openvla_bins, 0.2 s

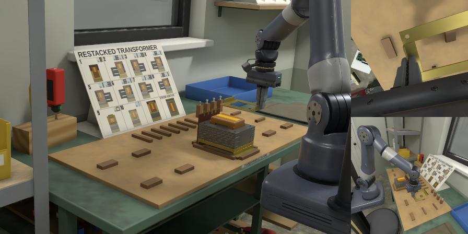R 295 -42 1605, -6 96 27, -77 -22 60, 2. Base. Camera 1375, 6 -96 -28

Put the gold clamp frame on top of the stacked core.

117 124 91 129 126 127 0 128 128 128
